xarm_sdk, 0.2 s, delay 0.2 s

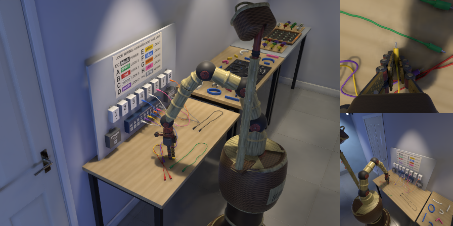R 440 271 20, -4 -9 -99, -53 85 -6, 10. Base. Camera -832 1452 1453, 62 -57 -54, -67 -74 1
arm.set_servo_cartesian([439.8, 271.2, 20.3, -176.6, -4.7, -148.1])
arm.set_gripper_position(67)
base.move(0.0, 0.0, 0.0)

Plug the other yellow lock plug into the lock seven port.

arm.set_servo_cartesian([454.4, 266.8, 65.5, -176.6, -4.8, -155.5])
arm.set_gripper_position(0)
